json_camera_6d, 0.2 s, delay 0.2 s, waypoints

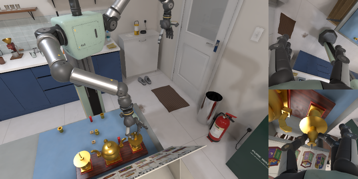R 6 272 834, 25 91 33, 65 -41 64, 27, tips 0 -24 144, 23 78 145, 0 21 147, -23 85 143. L 241 -399 1101, 3 78 63, -68 48 -56, 126, tips 0 76 145, 23 -74 147, 0 -74 147, -23 -74 147. Base. Camera 906, -3 -78 -63
{"right": {"position": [0.006, 0.272, 0.834], "rotation": [-0.716, -0.058, 0.696, 0.653, -0.406, 0.639], "gripper": 0.027, "thumb": [0.000, -0.024, 0.144], "index": [0.023, 0.078, 0.145], "middle": [0.000, 0.021, 0.147], "ring": [-0.023, 0.085, 0.143]}, "left": {"position": [0.241, -0.399, 1.101], "rotation": [0.737, 0.407, -0.540, -0.675, 0.479, -0.561], "gripper": 0.126, "thumb": [0.000, 0.076, 0.145], "index": [0.023, -0.074, 0.147], "middle": [0.000, -0.074, 0.147], "ring": [-0.023, -0.074, 0.147]}, "base": [0.000, 0.000, 0.000]}

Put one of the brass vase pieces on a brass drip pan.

{"right": {"position": [0.006, 0.268, 0.831], "rotation": [-0.720, -0.058, 0.691, 0.652, -0.397, 0.646], "gripper": 0.033, "thumb": [0.000, -0.028, 0.144], "index": [0.023, 0.080, 0.144], "middle": [0.000, 0.025, 0.147], "ring": [-0.023, 0.087, 0.142]}, "left": {"position": [0.241, -0.398, 1.100], "rotation": [0.737, 0.406, -0.540, -0.675, 0.480, -0.560], "gripper": 0.126, "thumb": [0.000, 0.076, 0.145], "index": [0.023, -0.074, 0.147], "middle": [0.000, -0.074, 0.147], "ring": [-0.023, -0.074, 0.147]}, "base": [0.000, 0.000, 0.000]}
